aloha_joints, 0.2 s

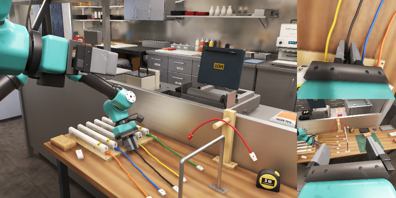R joints -32 -29 127 100 -40 59, 343 -243 1321, 96 -6 -26, -2 -99 15, 94. L joints -4 51 79 18 47 85, 717 136 879, 5 -56 -83, -100 -7 -1, 15. Camera 103 -666 1404, 63 72 -30, 75 -66 1
[-0.069, 0.894, 1.381, 0.323, 0.826, 1.488, 0.16, -0.557, -0.499, 2.221, 1.738, -0.695, 1.022, 1.00]

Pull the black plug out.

[-0.071, 0.898, 1.380, 0.325, 0.820, 1.488, 0.08, -0.556, -0.499, 2.221, 1.739, -0.692, 1.021, 1.00]
